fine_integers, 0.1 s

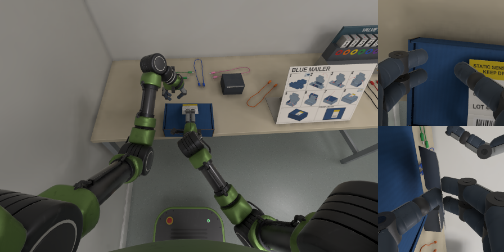R 568 -5 937, 99 1 -15, 15 1 99, 0, tips 0 -6 143, 12 7 145, -12 7 145. L 661 74 952, 21 6 -98, 1 -100 -6, 27, tips 0 23 146, 12 -22 146, -12 -21 147. Base. Head 0 58. Camera 102 1 1576, 53 0 -85, 0 -100 0
56845,-496,93685,13126,13265,11345,0,0,-604,14326,1152,679,14529,-1151,685,14526,66130,7437,95234,-30661,8,-3192,2732,0,2279,14553,1152,-2188,14643,-1151,-2138,14652,0,0,0,16,10137

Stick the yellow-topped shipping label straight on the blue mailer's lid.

56140,430,93330,13048,13179,11471,17,0,177,13960,1151,0,14244,-1152,1,14239,66136,7412,95237,-30657,9,-3190,2717,0,2269,14579,1152,-2154,14651,-1151,-2172,14662,-11,10,4,-8,10125
